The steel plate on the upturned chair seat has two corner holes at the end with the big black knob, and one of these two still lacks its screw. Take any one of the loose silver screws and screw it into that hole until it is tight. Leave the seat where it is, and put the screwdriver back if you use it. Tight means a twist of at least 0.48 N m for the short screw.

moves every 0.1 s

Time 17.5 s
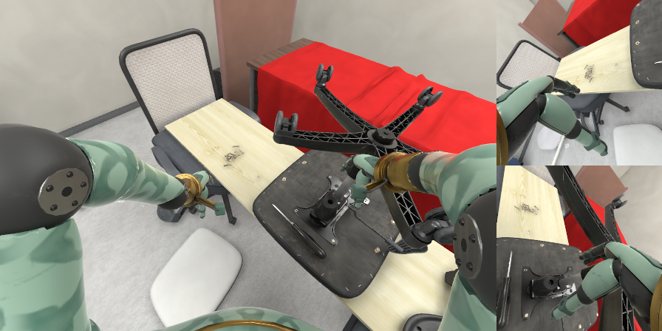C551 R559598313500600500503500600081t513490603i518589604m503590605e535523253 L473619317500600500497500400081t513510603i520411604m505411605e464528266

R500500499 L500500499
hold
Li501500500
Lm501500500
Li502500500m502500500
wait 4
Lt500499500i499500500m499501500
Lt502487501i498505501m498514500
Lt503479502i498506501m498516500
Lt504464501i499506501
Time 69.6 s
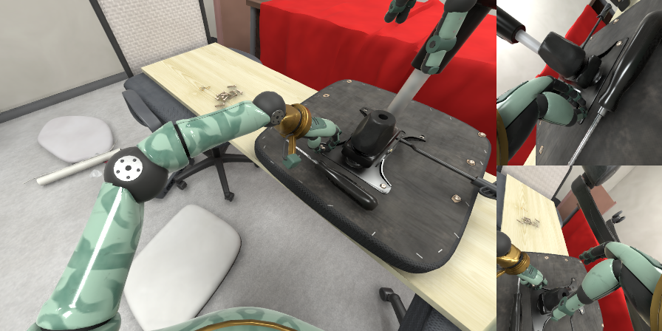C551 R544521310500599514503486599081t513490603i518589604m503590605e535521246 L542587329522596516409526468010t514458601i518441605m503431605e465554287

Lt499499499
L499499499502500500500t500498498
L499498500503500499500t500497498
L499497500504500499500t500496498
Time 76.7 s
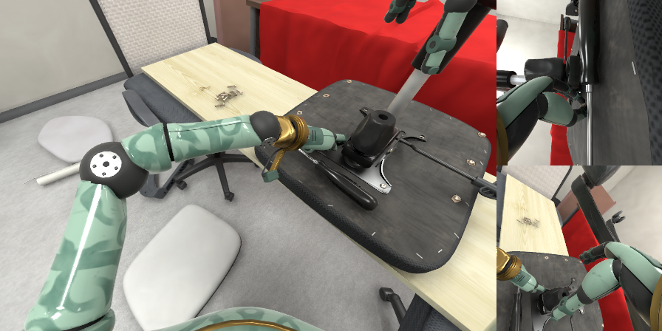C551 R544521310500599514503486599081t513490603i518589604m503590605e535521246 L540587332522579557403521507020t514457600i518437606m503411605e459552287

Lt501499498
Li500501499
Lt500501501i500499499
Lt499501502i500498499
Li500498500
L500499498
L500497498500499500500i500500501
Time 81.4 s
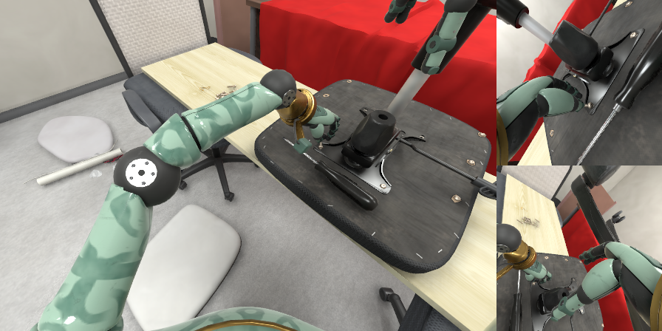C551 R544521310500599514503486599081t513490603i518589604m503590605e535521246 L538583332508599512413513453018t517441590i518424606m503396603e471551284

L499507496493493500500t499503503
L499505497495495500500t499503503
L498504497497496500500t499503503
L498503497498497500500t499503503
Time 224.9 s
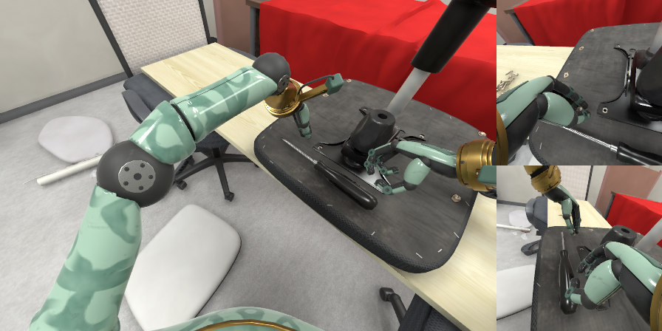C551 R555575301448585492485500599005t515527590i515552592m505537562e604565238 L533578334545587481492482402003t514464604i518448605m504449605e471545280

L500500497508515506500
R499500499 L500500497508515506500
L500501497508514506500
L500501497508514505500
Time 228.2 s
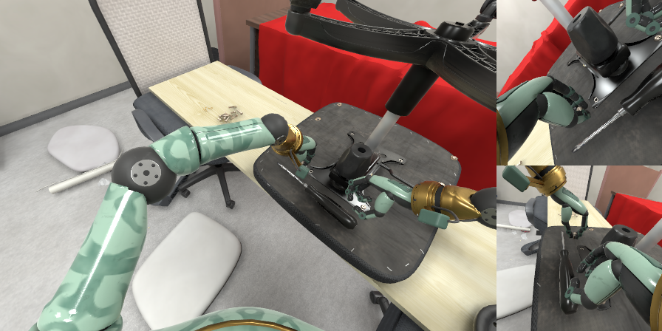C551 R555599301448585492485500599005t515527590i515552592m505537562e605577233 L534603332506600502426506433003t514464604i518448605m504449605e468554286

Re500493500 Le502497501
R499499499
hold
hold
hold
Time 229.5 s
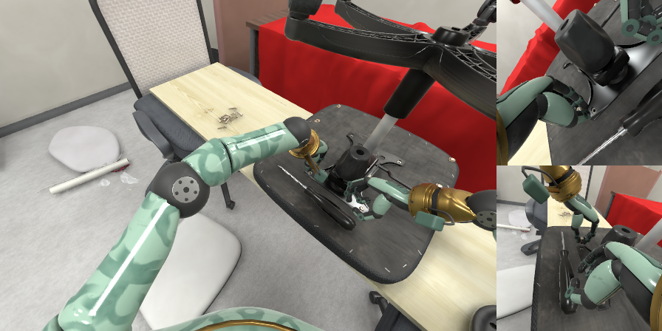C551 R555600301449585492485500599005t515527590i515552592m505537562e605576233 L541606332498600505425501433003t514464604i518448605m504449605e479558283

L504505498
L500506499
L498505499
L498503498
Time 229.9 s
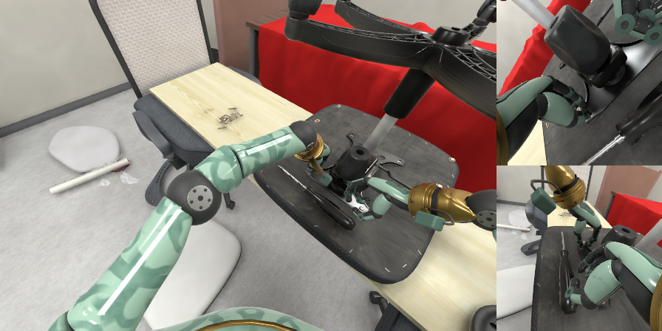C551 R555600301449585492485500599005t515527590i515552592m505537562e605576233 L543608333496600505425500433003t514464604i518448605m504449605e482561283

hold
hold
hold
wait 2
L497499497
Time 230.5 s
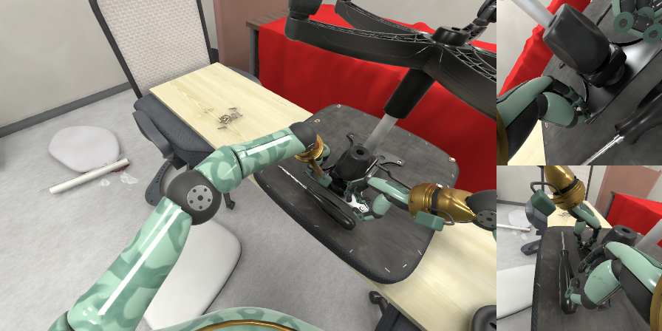C551 R555600301448585492485500599005t515527590i515552592m505537562e605576233 L543609332496600505425500433003t514464604i518448605m504449605e482561283

hold
L498500498
hold
hold
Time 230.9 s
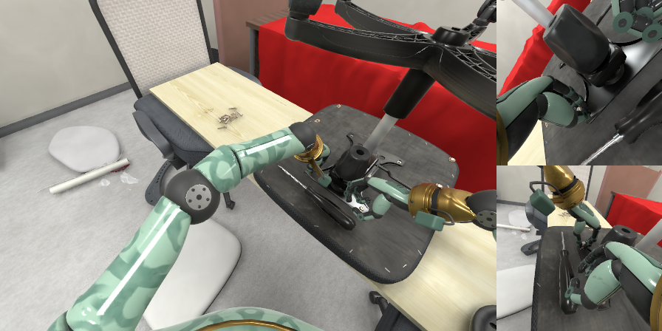C551 R555600301448585492485500599005t515527590i515552592m505537562e605576233 L543608332496600505425500433003t514464604i518448605m504449605e482561283

L498501497
L498502497
L498502498
L498502498
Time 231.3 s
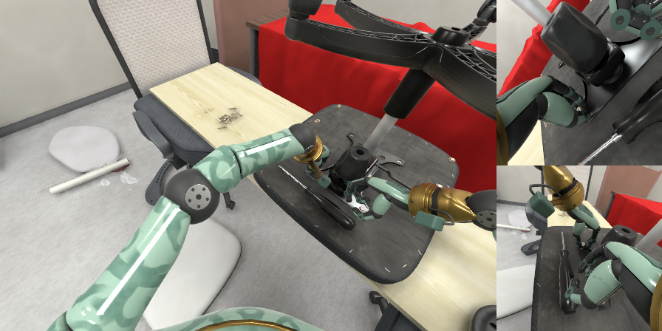C551 R555600301449585492485500599005t515527590i515552592m505537562e605576233 L542609332496600505425500433003t514464604i518448605m504449605e482561283

L499502498
hold
L498500498
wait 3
L498500498
hold
L498501498
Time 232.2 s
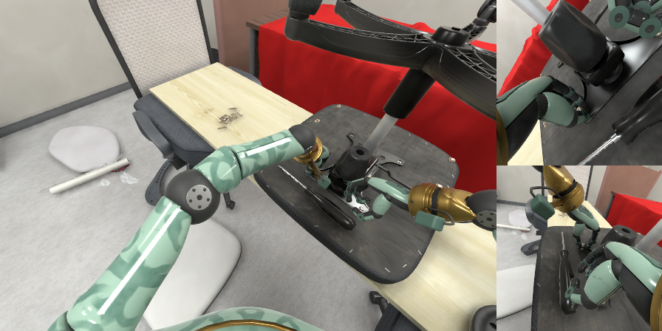C551 R555600301448585492485500599005t515527590i515552592m505537562e605576233 L543610332496600505425500433003t514464604i518448605m504449605e482561283

hold
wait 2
L498501498
hold
Li500501500
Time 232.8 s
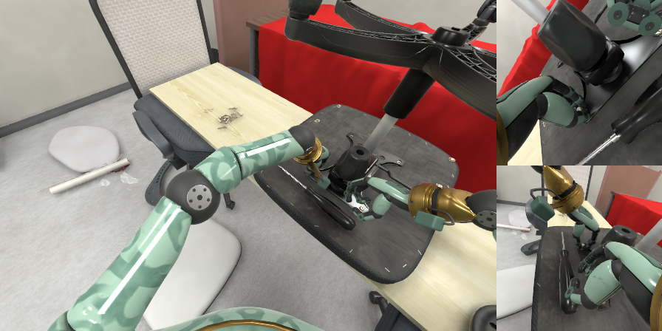C551 R555600301449585492485500599005t515527590i515552592m505537562e605576233 L543610332496600505425500433003t514464604i518448605m504449605e482561283

hold
hold
Lt500503501i500498500m500498500
hold
hold
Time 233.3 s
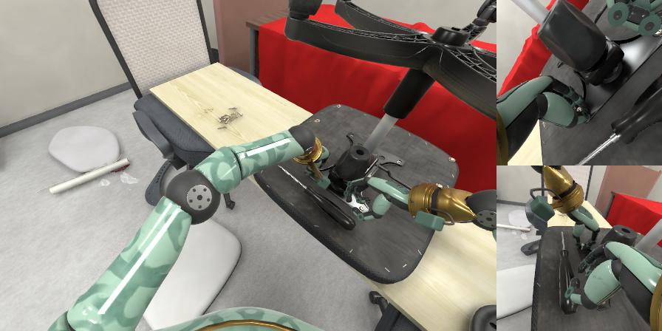C551 R555600301449585492485500599005t515527590i515552592m505537562e605576233 L543610332496600505425500433005t514466604i518448605m504447605e482561283

Li499498500
hold
Li500498500
Li500497501
Li501497501
Li501497501
Li501496501
hold
Li501498500
L498501498t501497499i501499500m500502500
hold
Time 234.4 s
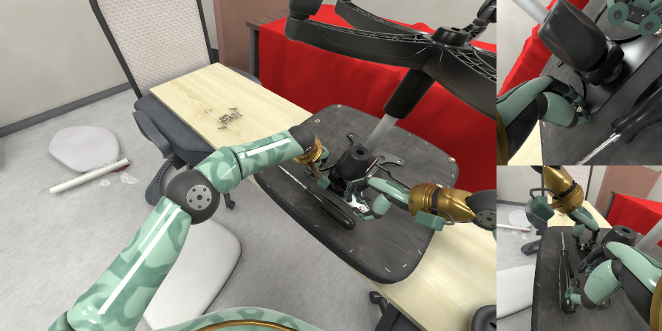C551 R555600301448585492485500599005t515527590i515552592m505537562e605576233 L543610332496600505425500433007t514466604i519445605m504447605e482561283

hold
hold
hold
hold
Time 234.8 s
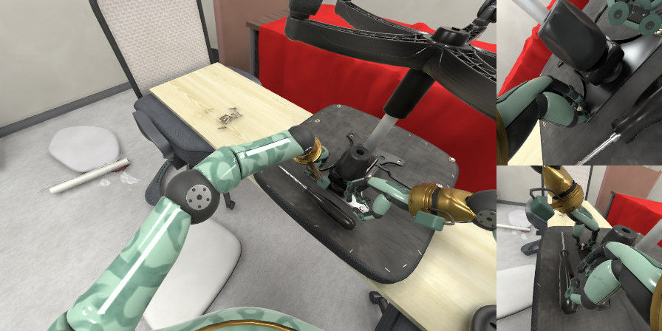C551 R555600301449585492485500599005t515527590i515552592m505537562e605576233 L543610332496600505425500433005t514464604i519445605m504449605e482561283

hold
hold
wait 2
L498500497
hold
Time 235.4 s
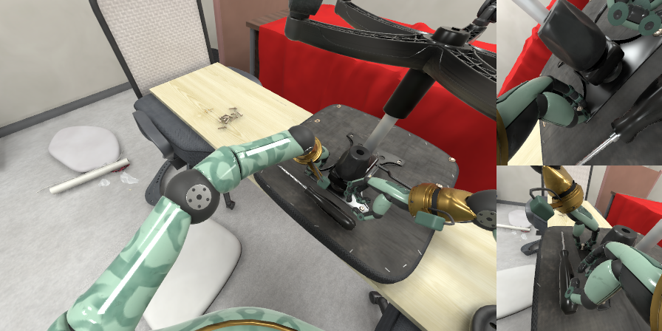C551 R555600301448585492485500599005t515527590i515552592m505537562e605576233 L542610332496600505425500433004t515464604i519445605m504449605e481561283

L498499498
L498498498
hold
hold
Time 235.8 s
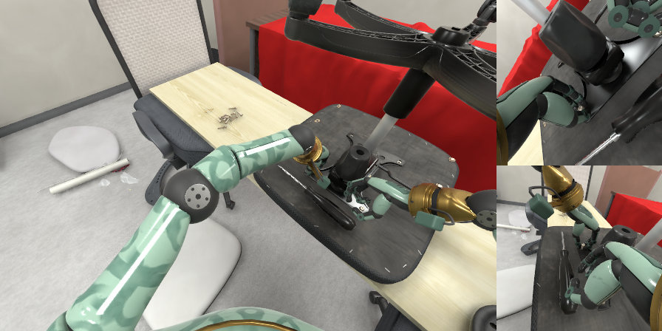C551 R555600301448585492485500599005t515527590i515552592m505537562e605576233 L542610332496600505425500433005t515464604i519445606m504449605e481561283

hold
Li499502500m500499500
hold
Li499502500
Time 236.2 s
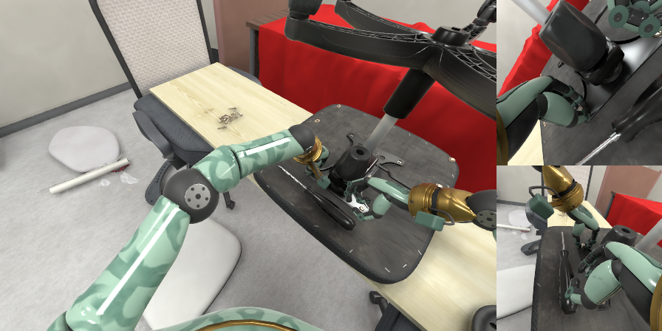C551 R555600301449585492485500599005t515527590i515552592m505537562e605576233 L542610332496600505425500433004t515464604i518446606m504448606e481560283

Li499502500
hold
hold
hold
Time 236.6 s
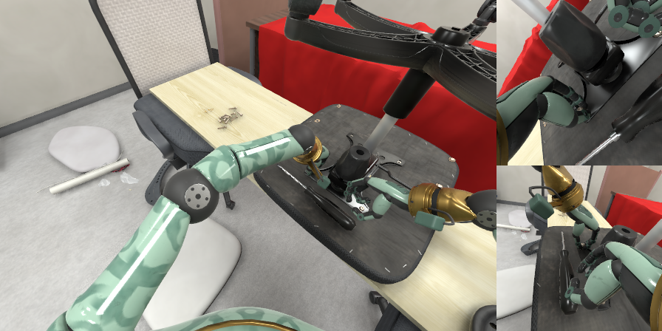C551 R555600301448585492485500599005t515527590i515552592m505537562e605576233 L542610332496600505425500433004t515464604i517448606m504448606e481560283

hold
hold
L498499498501500497500
L498499498502500494500
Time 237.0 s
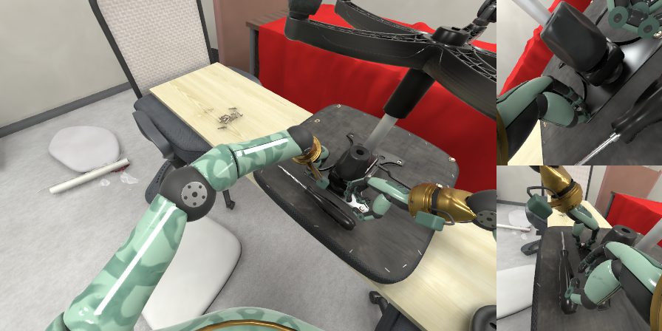C551 R555600301448585492485500599005t515527590i515552592m505537562e605576233 L542610332499600506425503433004t515464604i517448606m504448606e480560283

L498500499503500493500
L498500498503500493500
L498500497502500494500
L498500498502500496500
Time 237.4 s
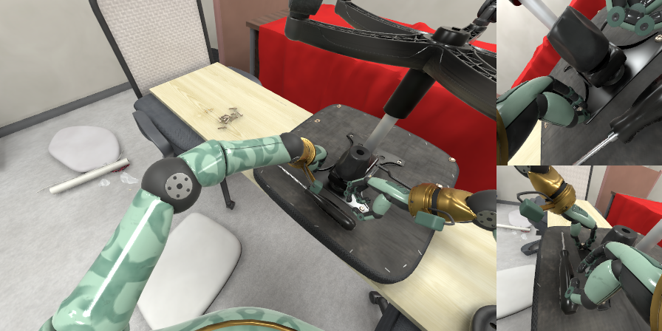C551 R555600301448585492485500599005t515527590i515552592m505537562e605576233 L543610332508599510426513434004t515464604i517448606m504448606e476556284

L499500498501500498500
hold
hold
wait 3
L499500500
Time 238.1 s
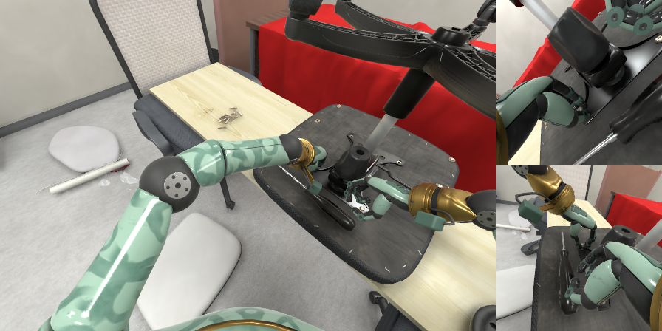C551 R555600301448585492485500599005t515527590i515552592m505537562e605576233 L543610332509599510426514434004t515464604i517448606m504448606e475556284

hold
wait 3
L499500498
hold
L499501498
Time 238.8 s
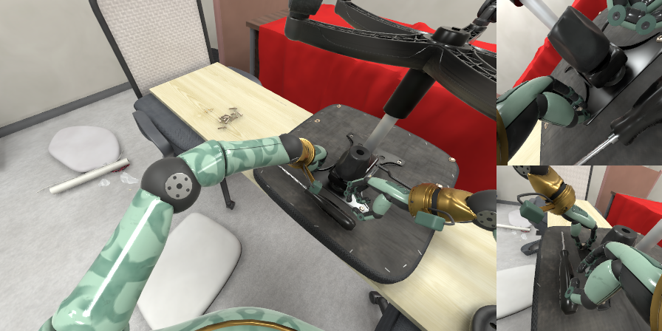C551 R555600301448585492485500599005t515527590i515552592m505537562e605576233 L543610332509599510426514434004t515464604i517448606m504448606e476556284

hold
hold
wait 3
L498500498
L498501498
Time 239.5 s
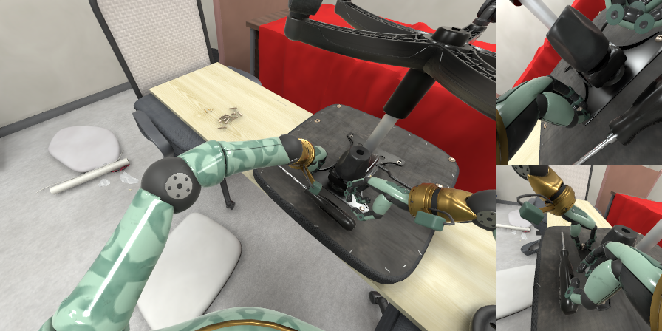C551 R555600301448585492485500599005t515527590i515552592m505537562e605576233 L543610332509599510426514434004t515464604i517448606m504448606e476556284

hold
hold
Lt499500500
hold
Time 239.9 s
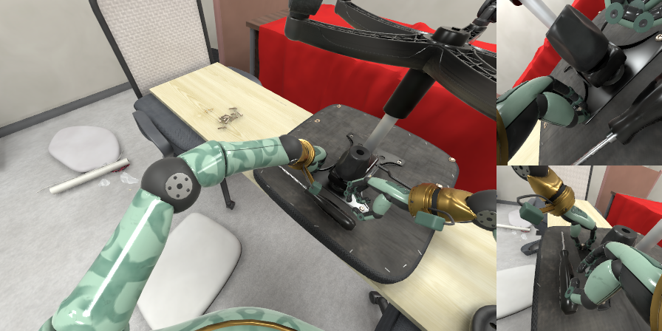C551 R555600301448585492485500599005t515527590i515552592m505537562e605576233 L543610332509599510426514434003t514464603i517448606m504448606e476556284

Lt498499500
hold
hold
hold
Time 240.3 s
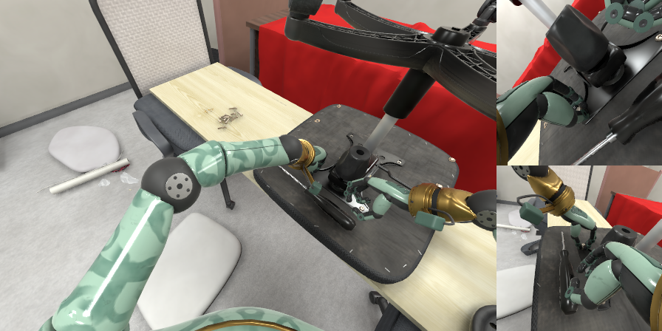C551 R555600301448585492485500599005t515527590i515552592m505537562e605576233 L543610332509599510426514434003t513463603i517448606m504448606e476556284

Lt499502500
hold
Lt499503500
hold
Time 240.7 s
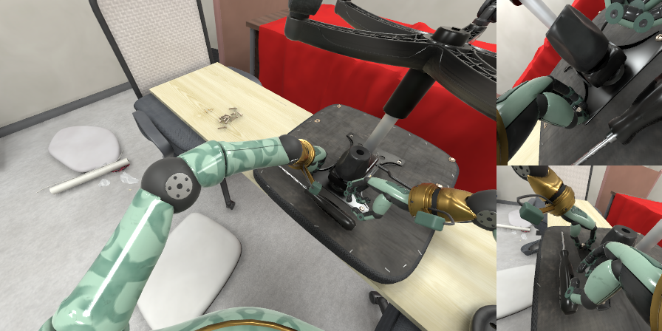C551 R555600301449585492485500599005t515527590i515552592m505537562e605576233 L543610332509599510426514434004t512465603i517448606m504448606e476556284

Lt500501500
L499500498t500498500
Lt501497500
hold
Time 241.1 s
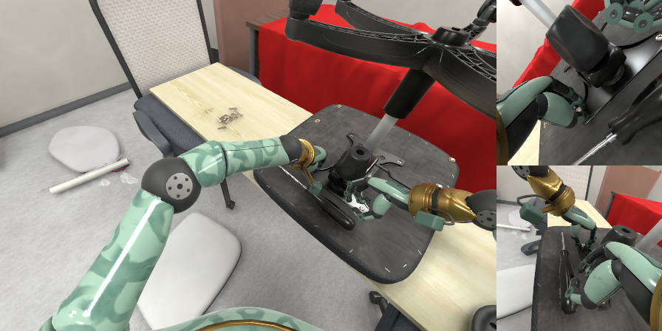C551 R555600301449585492485500599005t515527590i515552592m505537562e605576233 L543610332509599510426513434003t512463603i517448606m504448606e476556284

Lt501497500
Lt501500500
Lt501501500
Lt501502500
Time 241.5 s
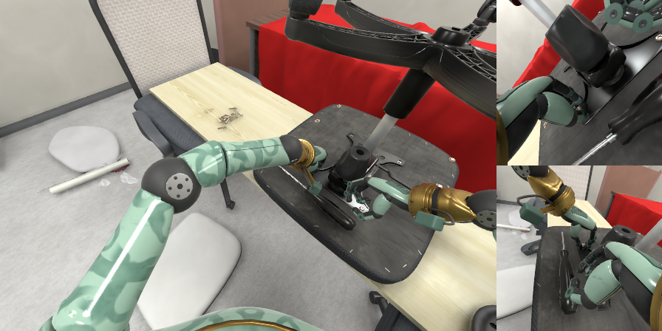C551 R555600301448585492485500599005t515527590i515552592m505537562e605576233 L543610332509599510426513434002t513463603i517448606m504448606e476556284

Lt501502500
hold
hold
hold
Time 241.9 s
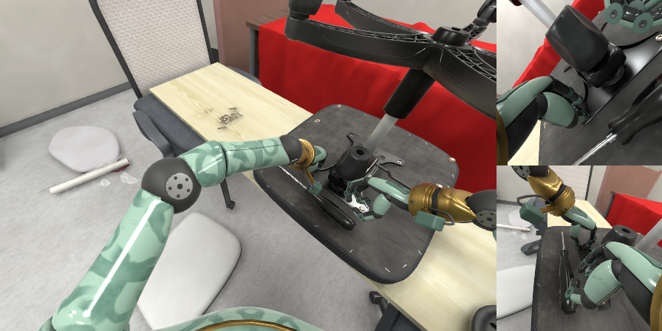C551 R555600301448585492485500599005t515527590i515552592m505537562e605576233 L543610332509599510426514434004t514464603i517448606m504448606e476556284

hold
hold
hold
hold
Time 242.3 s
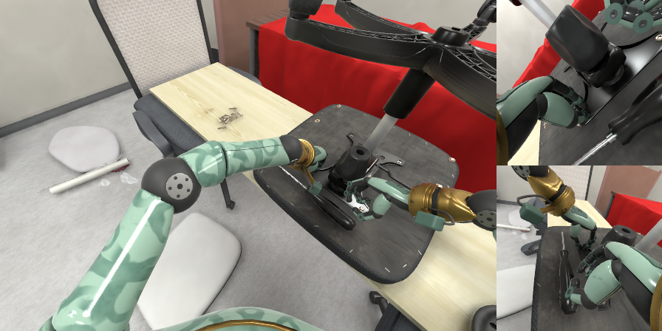C551 R555600301448585492485500599005t515527590i515552592m505537562e605576233 L543610332509599510426514434004t514464603i517448606m504448606e476556284

L498492498499498498500
L497486498498494497500
L496486499496490496500
L495488499493487494500
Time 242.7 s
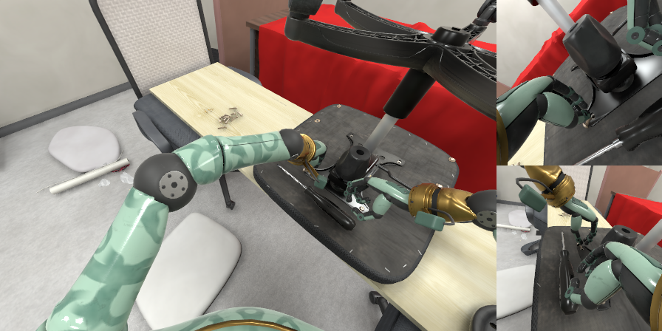C551 R555600301448585492485500599005t515527590i515552592m505537562e605576233 L542605332513599507435514425004t514464603i517448606m504448606e475553283

L494490499493485493500
L493492499493485493500
L493493499493485494500
L493493500493485494500
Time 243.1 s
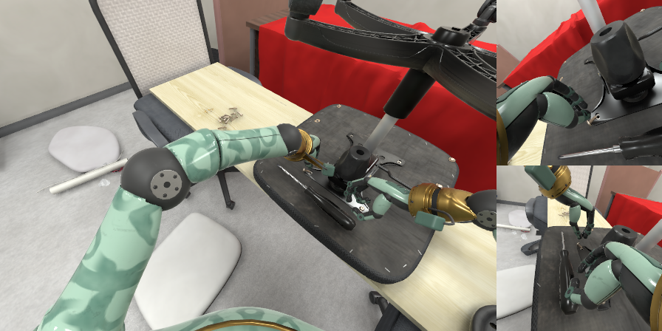C551 R555600301448585492485500599005t515527590i515552592m505537562e605576233 L540602332522598500455510411004t514464603i517448606m504448606e475548281

L492494500493485493500
L491495500492485493500e497496500
L490495500493485494500e496496501
L489497500493485494500e497496499
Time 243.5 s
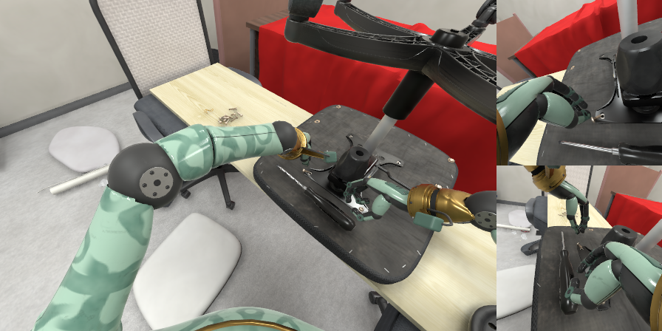C551 R555601301449585492485500599005t515527590i515552592m505537562e605577233 L537600333533594495478503403004t514464603i517448606m504448606e473546280

L488497500493485493500
L489497500493485493500
L488497500493485494500
L488497500493485494500
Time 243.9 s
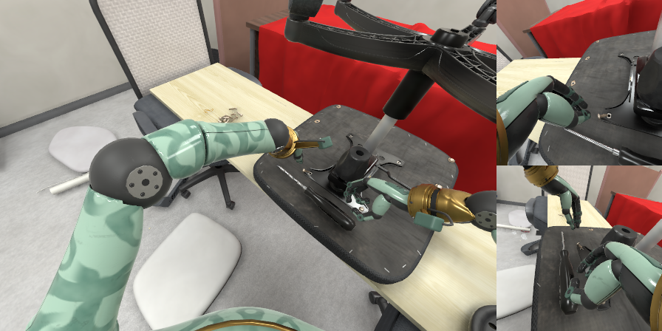C551 R555600301448585492485500599005t515527590i515552592m505537562e605577233 L532599333544590494501493400004t514464603i517448606m504448606e472542278

L488497500493485494500
L488498500492485494500
L489498500492485493500
L489497500493485493500
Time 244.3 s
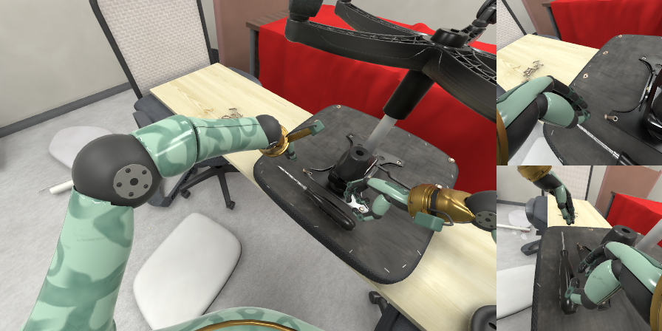C551 R555600301448585492485500599005t515527590i515552592m505537562e605577233 L528597334554584495522480405004t514464603i517448606m504448606e470540277

L489497500493485494500
L489497500493485494500
L488498499493485494500
L488498500493485494500
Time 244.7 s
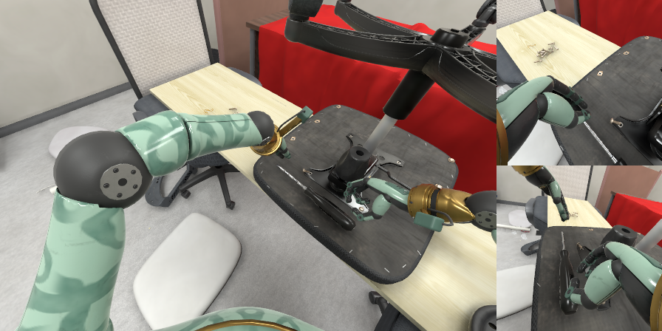C551 R555600301448585492485500599005t515527590i515552592m505537562e605577233 L524596334562578500541467415004t514464603i517448606m504448606e469538275

L489497500493485494500
L489497500493485494500
L489498499493485493500e495500502
L489498499493486493500
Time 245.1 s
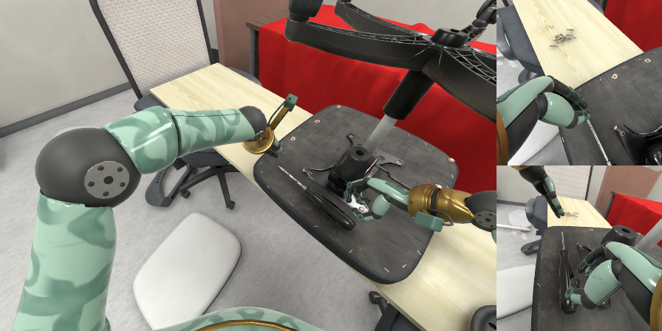C551 R555600301448585492485500599005t515527590i515552592m505537562e605577233 L519595335569572507555454431004t514464603i517448606m504448606e467536275

L490498500494488495500
L493498500495490496500
L495499499497493497500
L496499499498496498500
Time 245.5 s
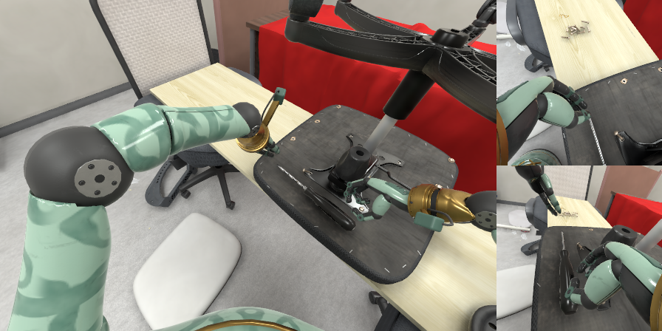C551 R555600301448585492485500599005t515527590i515552592m505537562e605577233 L517594335572568512561446442004t514464603i517448606m504448606e465536275

L498499499499498499500
hold
hold
R499499499
Re500502502 Le500505501
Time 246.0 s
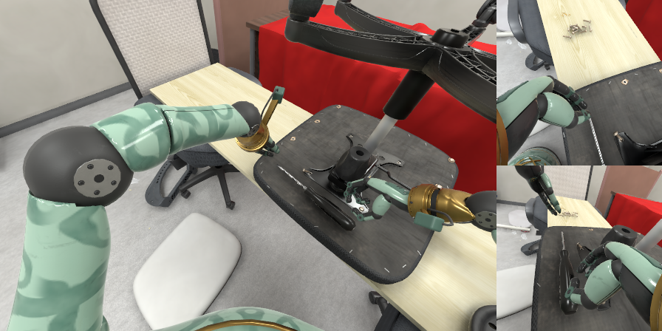C551 R555600301448585492485500599005t515527590i515552592m505537562e605577233 L517594336572568513561446443004t514464603i517448606m504448606e465536275

Re500505503 Le499508501
R500499499e500506503 L499499499e499511500
Re500507504 Le500513499
Re500509505 Le500515499
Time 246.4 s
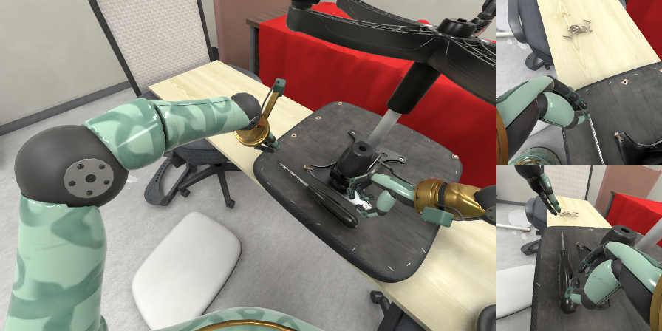C551 R555596301449585492485500599005t515527590i515552592m505537562e605575234 L517589336572568513561446443004t514464603i517448606m504448606e465535274

Re500510506 L499499498e500517499
Re499511506 Le500519499
Re499511506 Le501520499
Re499509506 Le502520500
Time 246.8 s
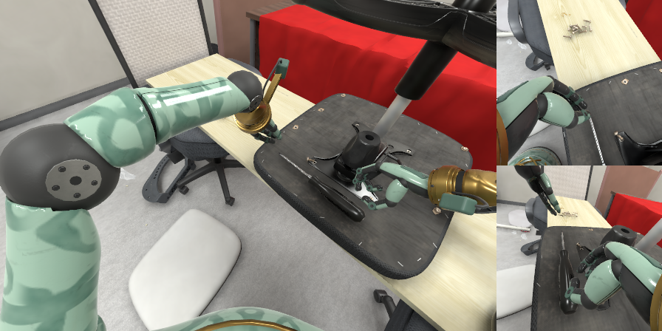C551 R555588301449585492485500599005t515527590i515552592m505537562e605573236 L517582335572568512561446443004t514464603i517448606m504448606e464534273

Re499509505 Le502520500
Re499508505 L499500499e503519501
Re499507504 Le504517501
R499500499e499506504 L499501499e504514501
